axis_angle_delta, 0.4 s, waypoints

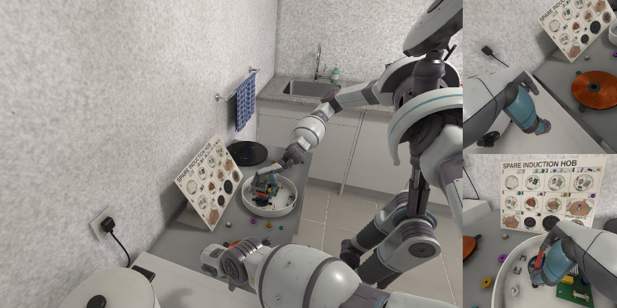R 529 -16 842, 1 53 -84, 100 -3 -1, 37, tips 21 18 153, 22 97 154, 9 54 92. L 522 501 955, 1 0 -100, -95 31 -1, 50, tips 21 -10 153, 21 -106 155, 8 -54 93. Base. Camera 301 879 1702, 33 -76 -56, -93 -37 -4

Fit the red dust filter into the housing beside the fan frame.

right position: -0.1 -0.1 1.0; rotation: 0.79 -0.25 0.56 1.6; thumb: 0.0 -0.1 0.0; index: 0.0 0.0 0.0; middle: 0.0 0.0 -0.1
left position: 0.0 0.0 0.0; rotation: 0.00 0.62 -0.79 0.5; gripper: 4.9; thumb: 0.0 0.0 0.0; index: 0.0 0.0 0.0; middle: 0.0 0.0 -0.1
base: 0.0 0.0 0.0
